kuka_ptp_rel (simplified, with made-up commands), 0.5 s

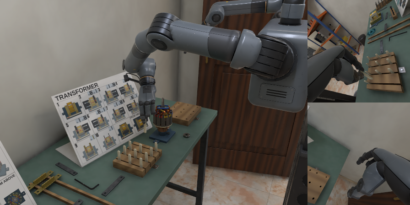R joints 116 117 -120 114 -96 50 -150, 499 -389 316, 0 0 -100, 99 -15 0, 50, tips 16 1 124, 28 91 126, 6 44 75, -13 40 66. L joints 100 29 -122 69 -66 98 -18, 502 140 165, -12 9 -99, 47 -88 -13, 0, tips 16 -39 123, 24 -54 125, 6 -44 66, -13 -41 58. Torso joints 729. Base. Camera 16 1016 704, 41 -81 -42, -89 -46 0

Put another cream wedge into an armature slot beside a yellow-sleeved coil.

R: PTP_REL {A1 0.10, A2 -0.10, A3 0.11, A4 0.00, A5 0.02, A6 0.21, A7 0.09}
R: GRIP(50.0)
L: PTP_REL {A1 13.24, A2 -1.75, A3 3.49, A4 10.80, A5 -10.55, A6 -1.59, A7 -17.95}
L: GRIP(0.4)
L: SET_index({index_x -1.0, index_y 0.7, index_z 0.0})
L: SET_middle({middle_x 0.0, middle_y -1.0, middle_z -1.5})
L: SET_ring({ring_x -0.1, ring_y -0.8, ring_z -1.5})
SET_torso({t1 -1.0})
